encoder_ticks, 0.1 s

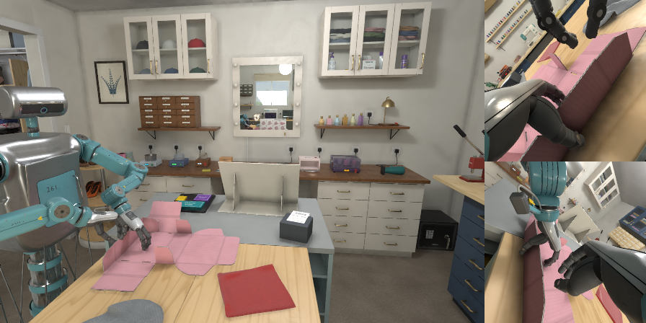R joints 49 60 -56 122 64 -42 2, 450 -151 107, 19 20 -96, 57 77 28, 12, tips 15 33 124, 21 60 125, 4 60 125. L joints 66 13 -88 100 25 -79 75, 457 -39 16, 1 0 -100, -97 26 -1, 75, tips 15 -2 125, 21 -92 125, 4 -91 125. Torso joints 347. Base. Camera 1005 -979 585, -12 97 -22, 99 12 -1
2603,2734,1415,3440,2781,1575,2071,12,15,33,124,21,60,125,4,60,125,2803,2192,1049,3184,2333,1145,2899,75,15,-2,125,21,-92,125,4,-91,125,347,0,0,2048

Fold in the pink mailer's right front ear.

2484,2826,1464,3530,2621,1656,2247,12,15,34,124,21,61,125,4,60,125,2798,2190,1048,3157,2354,1163,2883,77,15,-4,124,21,-93,125,6,-100,127,346,0,0,2048
